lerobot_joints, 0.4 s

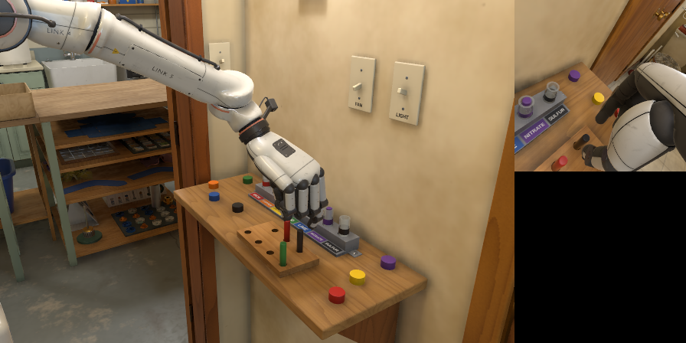R joints 9 30 88 -59 57 81, 730 -209 104, 13 3 -99, 24 -97 0, 22, tips 21 36 177, 21 97 179, 9 62 105, -14 57 94, -31 56 84. Torso joints 483. Camera 160 -786 528, 58 73 -37, 78 -62 -1
{"j1.pos": 8.9, "j2.pos": 30.0, "j3.pos": 88.3, "j4.pos": -58.9, "j5.pos": 56.5, "j6.pos": 80.9, "grip.pos": 16, "thumb_x.pos": 21.4, "thumb_y.pos": 36.2, "thumb_z.pos": 176.8, "index_x.pos": 21.3, "index_y.pos": 97.3, "index_z.pos": 178.5, "middle_x.pos": 9.0, "middle_y.pos": 62.1, "middle_z.pos": 105.1, "ring_x.pos": -13.7, "ring_y.pos": 56.9, "ring_z.pos": 93.9, "little_x.pos": -30.6, "little_y.pos": 55.8, "little_z.pos": 84.0, "t1.pos": 482.9}

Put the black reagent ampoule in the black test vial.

{"j1.pos": 8.8, "j2.pos": 30.3, "j3.pos": 88.1, "j4.pos": -59.0, "j5.pos": 56.6, "j6.pos": 81.0, "grip.pos": 16, "thumb_x.pos": 20.8, "thumb_y.pos": 36.2, "thumb_z.pos": 176.8, "index_x.pos": 21.2, "index_y.pos": 96.2, "index_z.pos": 178.4, "middle_x.pos": 8.8, "middle_y.pos": 62.6, "middle_z.pos": 104.7, "ring_x.pos": -13.7, "ring_y.pos": 57.0, "ring_z.pos": 94.0, "little_x.pos": -30.3, "little_y.pos": 56.0, "little_z.pos": 83.6, "t1.pos": 482.9}
